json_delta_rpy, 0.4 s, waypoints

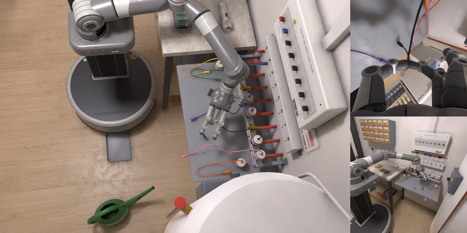R 524 493 140, 51 -34 -79, 75 -28 61, 0, tips 0 -13 158, 30 94 176, 0 6 160, -30 95 176. Base. Camera 955 191 1597, -30 9 -95, 11 99 6

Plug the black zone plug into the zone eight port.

{"arm": {"position": {"x": -23.1, "y": 4.9, "z": -28.7}, "rotation": {"roll": -0.5, "pitch": 0.4, "yaw": -18.3}, "thumb": {"thumb_x": 0.0, "thumb_y": 5.9, "thumb_z": -3.4}, "index": {"index_x": 0.0, "index_y": -0.1, "index_z": 0.5}, "middle": {"middle_x": 0.0, "middle_y": -10.0, "middle_z": -5.6}, "ring": {"ring_x": 0.0, "ring_y": -0.5, "ring_z": -0.4}}}
